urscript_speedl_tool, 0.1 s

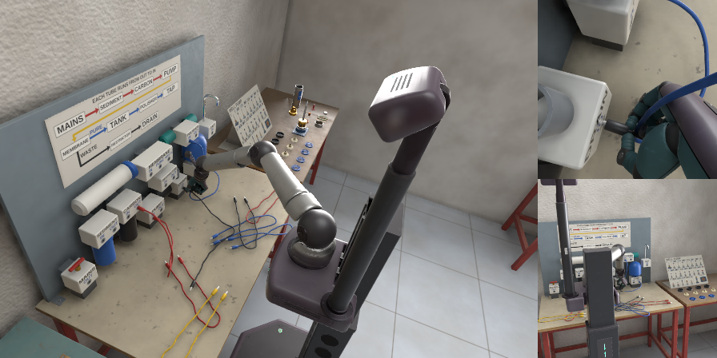R -229 1112 1241, -56 80 -23, 40 50 77, 0, tips 16 38 106, 19 55 108, 7 44 69, -10 40 61, -21 40 55. Base. Camera 1161, 9 62 78, 99 -14 0

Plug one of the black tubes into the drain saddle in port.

speedl(in_tool([0.005, 0.002, -0.003, 0.00, 0.00, 0.00]), a=5)
rq_move(254)
set_thumb([0.000, 0.000, 0.000])
set_index([0.000, 0.000, 0.000])
set_middle([0.000, 0.000, -0.011])
set_ring([0.000, 0.010, -0.010])
set_little([-0.006, -0.002, -0.014])
set_base([0.000, 0.000, 0.00])
